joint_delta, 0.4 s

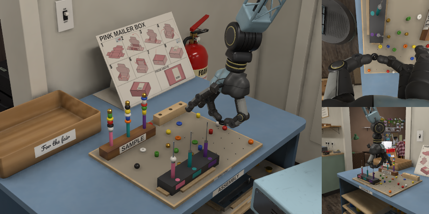R joints 14 29 13 125 7 26 -26, 589 15 154, 3 16 -99, 95 29 7, 12, tips 0 -21 158, 30 111 168, 0 14 160, -30 111 167. Torso joints 617. Camera -453 796 919, 77 -42 -49, -47 -88 1

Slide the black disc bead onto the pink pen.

R409437501510496547601488t500502499i500500500m500497498r500500500
